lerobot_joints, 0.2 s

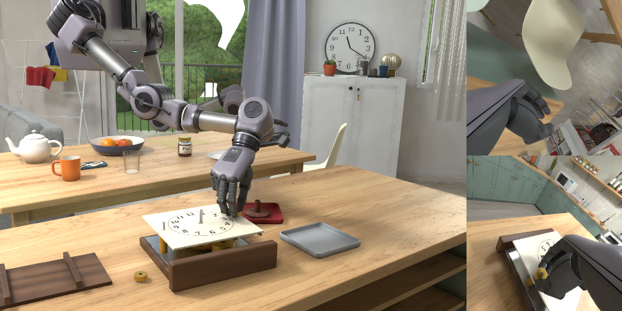R joints 47 5 40 -33 -94 100, 604 -436 944, 0 0 -100, -25 -97 0, 16, tips 15 31 125, 22 64 125, 5 61 125, -12 43 56, -28 40 51. L joints 4 4 111 154 69 34, 557 308 998, 84 55 4, -3 -2 100, 17, tips 15 -31 124, 22 -62 125, 5 -63 125, -12 -63 121, -32 -64 109. Torso joints 536. Base. Camera 891 -1374 1301, -29 93 -23, 95 31 2
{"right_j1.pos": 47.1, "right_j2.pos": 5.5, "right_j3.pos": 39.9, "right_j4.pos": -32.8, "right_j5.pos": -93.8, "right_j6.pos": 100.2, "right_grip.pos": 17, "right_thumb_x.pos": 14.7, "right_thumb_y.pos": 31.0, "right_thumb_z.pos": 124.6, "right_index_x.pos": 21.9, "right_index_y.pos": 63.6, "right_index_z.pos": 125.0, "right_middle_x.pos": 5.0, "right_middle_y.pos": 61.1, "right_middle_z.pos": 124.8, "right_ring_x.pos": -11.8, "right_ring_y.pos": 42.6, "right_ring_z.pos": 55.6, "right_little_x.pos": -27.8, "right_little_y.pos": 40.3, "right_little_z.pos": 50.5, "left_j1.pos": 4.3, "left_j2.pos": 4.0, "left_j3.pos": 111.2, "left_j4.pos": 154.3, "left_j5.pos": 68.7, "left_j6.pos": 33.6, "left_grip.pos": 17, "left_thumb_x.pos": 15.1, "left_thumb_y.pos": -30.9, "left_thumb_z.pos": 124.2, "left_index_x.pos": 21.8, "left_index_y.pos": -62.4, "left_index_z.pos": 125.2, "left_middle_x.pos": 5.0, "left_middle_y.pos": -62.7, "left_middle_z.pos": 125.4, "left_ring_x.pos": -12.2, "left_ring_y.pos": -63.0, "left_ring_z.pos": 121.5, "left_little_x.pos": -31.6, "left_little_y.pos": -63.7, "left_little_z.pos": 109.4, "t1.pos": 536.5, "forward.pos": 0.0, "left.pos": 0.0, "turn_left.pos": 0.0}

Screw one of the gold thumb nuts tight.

{"right_j1.pos": 44.1, "right_j2.pos": 5.7, "right_j3.pos": 45.5, "right_j4.pos": -32.7, "right_j5.pos": -91.9, "right_j6.pos": 93.1, "right_grip.pos": 3, "right_thumb_x.pos": 15.2, "right_thumb_y.pos": 35.0, "right_thumb_z.pos": 123.6, "right_index_x.pos": 21.9, "right_index_y.pos": 62.1, "right_index_z.pos": 124.5, "right_middle_x.pos": 5.0, "right_middle_y.pos": 60.1, "right_middle_z.pos": 124.3, "right_ring_x.pos": -11.6, "right_ring_y.pos": 42.7, "right_ring_z.pos": 55.5, "right_little_x.pos": -27.5, "right_little_y.pos": 40.0, "right_little_z.pos": 50.8, "left_j1.pos": 4.3, "left_j2.pos": 4.0, "left_j3.pos": 111.2, "left_j4.pos": 154.3, "left_j5.pos": 68.8, "left_j6.pos": 33.6, "left_grip.pos": 17, "left_thumb_x.pos": 15.1, "left_thumb_y.pos": -30.6, "left_thumb_z.pos": 124.3, "left_index_x.pos": 21.4, "left_index_y.pos": -62.4, "left_index_z.pos": 125.2, "left_middle_x.pos": 5.0, "left_middle_y.pos": -63.5, "left_middle_z.pos": 125.1, "left_ring_x.pos": -11.9, "left_ring_y.pos": -62.9, "left_ring_z.pos": 121.5, "left_little_x.pos": -31.9, "left_little_y.pos": -63.1, "left_little_z.pos": 108.9, "t1.pos": 536.4, "forward.pos": 0.0, "left.pos": 0.0, "turn_left.pos": 0.0}
